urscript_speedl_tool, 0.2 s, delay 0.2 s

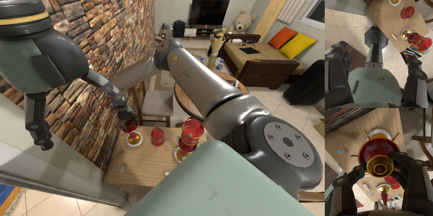R -216 634 442, 1 100 1, 35 -1 94, 50, tips 0 -32 144, 23 27 145, 0 36 147, -23 29 146. L -155 189 155, 0 100 0, 78 0 63, 126, tips 0 76 145, 23 -74 147, 0 -74 147, -23 -74 147. Base. Camera 860, 0 74 67, 100 0 0

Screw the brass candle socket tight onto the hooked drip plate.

speedl(in_tool([0.003, 0.005, -0.001, -0.01, -0.01, 1.68]), a=5) # right
rq_move(185) # right
set_thumb([0.000, 0.000, 0.000]) # right
set_index([0.000, 0.000, 0.000]) # right
set_middle([0.000, 0.000, 0.000]) # right
set_ring([0.000, 0.000, 0.000]) # right
speedl(in_tool([0.000, 0.000, 0.000, 0.00, 0.00, 0.00]), a=5) # left
rq_move(0) # left
set_thumb([0.000, 0.000, 0.000]) # left
set_index([0.000, 0.000, 0.000]) # left
set_middle([0.000, 0.000, 0.000]) # left
set_ring([0.000, 0.000, 0.000]) # left
set_base([0.000, 0.000, 0.00])
